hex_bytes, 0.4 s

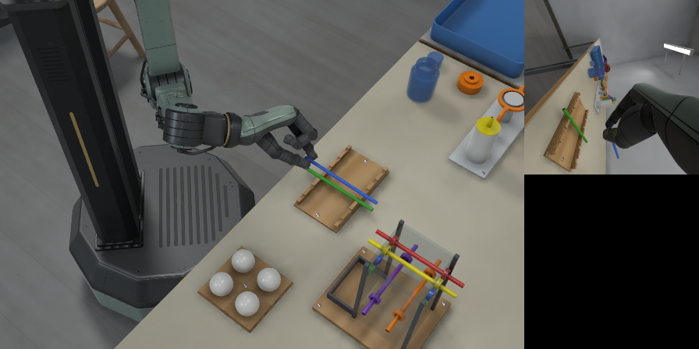R 80 1011 795, 68 67 -30, 64 -33 70, 0, tips 19 44 149, 22 66 151, 8 53 85, -13 49 76. Base. Camera 1903, -1 80 60, 100 1 0

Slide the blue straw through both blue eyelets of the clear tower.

52649F6926DD7E993DFFF800800800800800800800800800800800800800800800
